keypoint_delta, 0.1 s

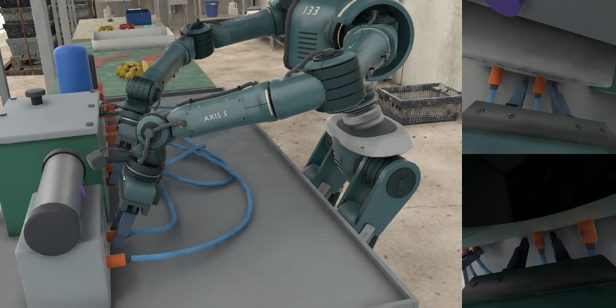R -279 463 1004, -33 84 -43, -21 38 90, 42. L -220 463 769, -42 90 -9, -24 -2 97, 42. Base. Camera 518, -1 38 92, 100 4 0

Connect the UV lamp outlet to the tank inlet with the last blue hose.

R508486503496498499496498499 L508486502 B500500500
